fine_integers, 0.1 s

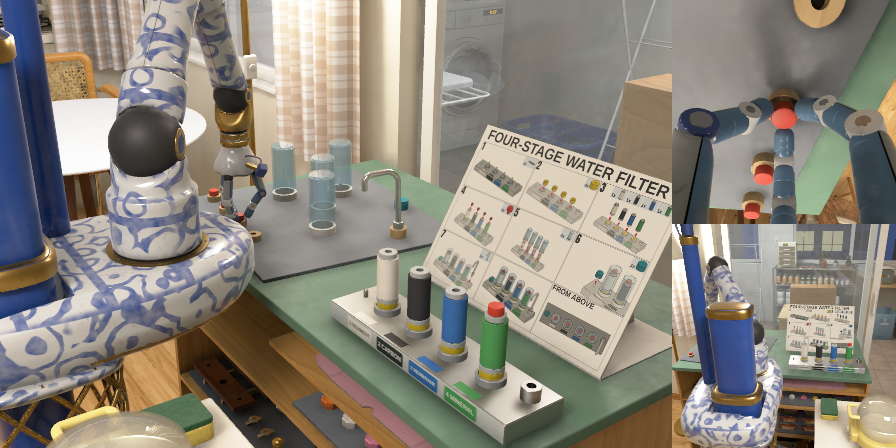R 349 299 39, -1 0 -100, -93 38 1, 21, tips 0 -19 146, 16 10 146, -16 9 147. Base. Camera -338 -1121 659, 51 77 -38, 83 -55 -1
34917,29873,3904,17503,-25995,-54,2134,0,-1876,14627,1616,966,14647,-1584,939,14657,0,0,0

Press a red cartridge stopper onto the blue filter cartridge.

34921,29870,3909,17503,-25995,-52,347,0,-1425,14631,1171,644,14653,-1137,615,14662,1,-19,0
